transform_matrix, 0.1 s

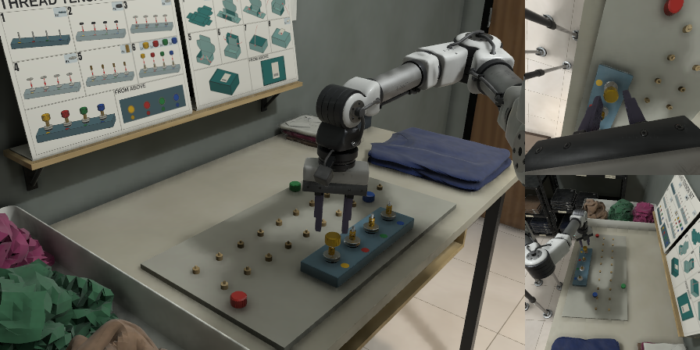R 543 136 115, 1 1 -100, 75 66 1, 37. Base. Camera -42 793 597, 70 -59 -40, -64 -77 0
matrix: -0.661 0.750 0.009 0.543 0.750 0.661 0.007 0.136 -0.001 0.011 -1.000 0.115; gripper: 0.037
base: 0.000 0.000 0.000

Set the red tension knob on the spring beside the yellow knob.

matrix: -0.898 0.440 0.006 0.547 0.440 0.898 0.001 0.164 -0.005 0.003 -1.000 0.136; gripper: 0.042
